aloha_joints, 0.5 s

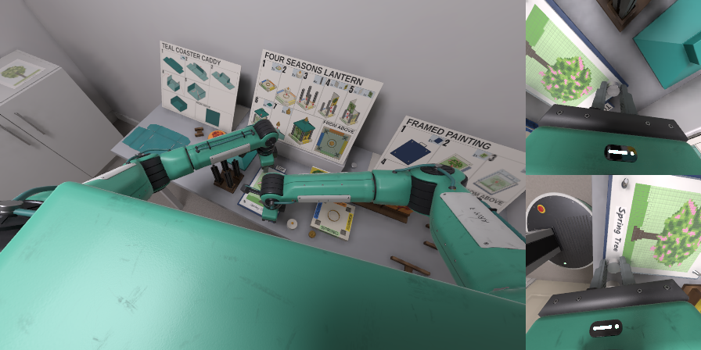R joints 60 9 -108 99 -124 75 4, 377 58 37, 0 0 -100, 100 8 0, 24. L joints 39 25 -61 85 45 -88 -15, 568 132 38, 0 0 -100, 90 44 0, 24. Torso joints 778. Base. Camera 121 19 772, 48 13 -87, 26 -97 0
[0.685, 0.431, -1.067, 1.486, 0.787, -1.532, -0.256, 0.22, 1.049, 0.162, -1.879, 1.724, -2.165, 1.308, 0.077, 0.22, 0.778, 0.000, 0.000, 0.000]

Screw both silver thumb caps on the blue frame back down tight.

[0.810, 0.481, -1.263, 1.485, 0.917, -1.432, -1.222, 0.00, 0.877, 0.199, -1.687, 1.728, -2.291, 1.456, 1.050, 0.00, 0.777, 0.000, 0.000, 0.000]
